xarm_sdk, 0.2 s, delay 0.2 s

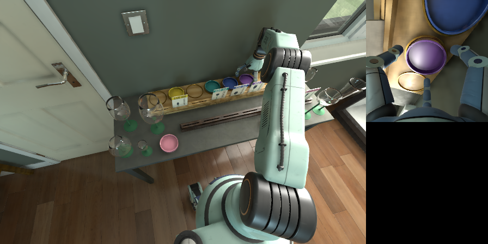R 582 -347 47, -1 0 -100, 100 -10 -1, 106, tips 0 -61 147, 52 30 147, -52 30 147. Base. Head -14 62. Camera 34 195 717, 45 -11 -88, -24 -97 0
arm.set_servo_cartesian([582.5, -346.9, 46.5, -179.3, 0.3, 84.5])
arm.set_gripper_position(632)
arm.move_thumb(0.0, -61.4, 146.7)
arm.move_index(52.5, 30.3, 146.6)
arm.move_middle(-52.5, 30.3, 146.7)
base.move(0.0, 0.0, 0.0)
head.move(-13.8, 62.2)

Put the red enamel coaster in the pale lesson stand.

arm.set_servo_cartesian([576.7, -347.4, 116.3, -179.4, 0.1, 85.9])
arm.set_gripper_position(633)
arm.move_thumb(0.0, -60.8, 146.7)
arm.move_index(52.7, 30.7, 146.5)
arm.move_middle(-52.8, 30.9, 146.5)
base.move(0.1, 0.1, 0.0)
head.move(-13.6, 62.2)
